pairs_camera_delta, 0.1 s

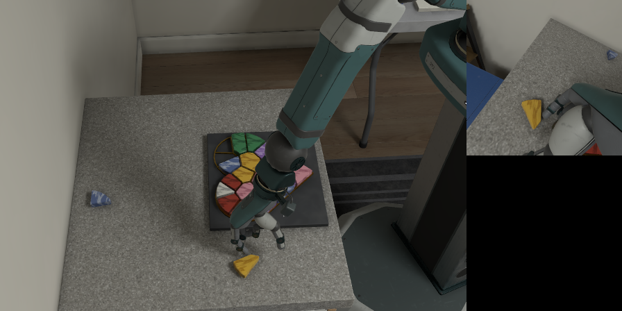R 57 182 1174, 34 78 53, -93 19 32, 41, tips 15 9 125, 15 85 125, 7 44 74. Base. Camera 1063, 0 -64 -77

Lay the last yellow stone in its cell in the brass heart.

position x=-2 y=-2 z=-7 rotation rx=+1.6 ry=-6.1 rz=-3.8 grip=-1 thumb thumb_x=+0 thumb_y=+0 thumb_z=+0 index index_x=+0 index_y=+0 index_z=+0 middle middle_x=+0 middle_y=+0 middle_z=+0 | base forward=+0 left=+0 turn_left=+0.0
